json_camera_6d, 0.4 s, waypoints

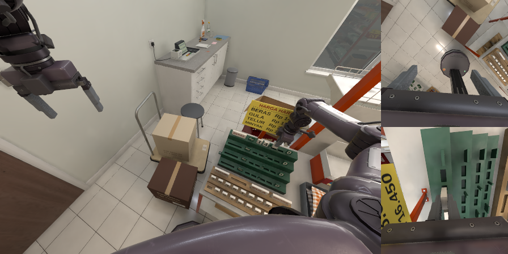R 518 100 756, 0 67 74, -45 66 -59, 11. L -322 -48 356, 0 67 74, 97 -18 16, 110. Base. Head -14 48. Camera 829, 0 -67 -75
{"right": {"position": [0.518, 0.100, 0.756], "rotation": [0.891, 0.337, -0.303, -0.454, 0.664, -0.594], "gripper": 0.011}, "left": {"position": [-0.322, -0.048, 0.356], "rotation": [-0.237, -0.722, 0.650, 0.971, -0.177, 0.158], "gripper": 0.110}, "base": [0.000, 0.000, 0.000], "head": [-0.239, 0.836]}

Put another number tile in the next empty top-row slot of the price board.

{"right": {"position": [0.518, 0.102, 0.757], "rotation": [0.891, 0.338, -0.304, -0.454, 0.666, -0.592], "gripper": 0.000}, "left": {"position": [-0.321, -0.048, 0.355], "rotation": [-0.238, -0.723, 0.649, 0.971, -0.178, 0.158], "gripper": 0.110}, "base": [0.000, 0.000, 0.000], "head": [-0.238, 0.836]}
